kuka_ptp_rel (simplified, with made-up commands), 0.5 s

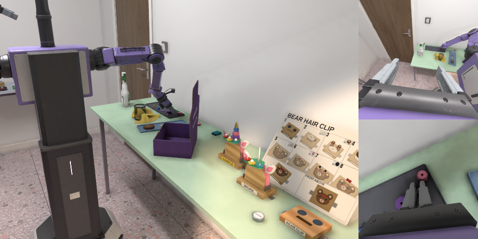R joints 68 113 62 99 25 59 108, 156 -739 22, -13 -59 -79, -97 22 -1, 11. L joints 135 58 88 97 129 79 -61, 438 111 638, 17 -87 -47, -98 -12 -15, 94. Torso joints 755. Base. Camera -1483 169 647, 81 -47 -34, -50 -87 0

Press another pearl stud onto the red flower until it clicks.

R: PTP_REL {A1 -3.49, A2 7.63, A3 13.23, A4 8.36, A5 3.15, A6 8.61, A7 -11.53}
R: GRIP(0.0)
L: PTP_REL {A1 -0.11, A2 0.06, A3 -0.04, A4 0.11, A5 0.01, A6 -0.11, A7 -0.04}
SET_torso({t1 1.0})
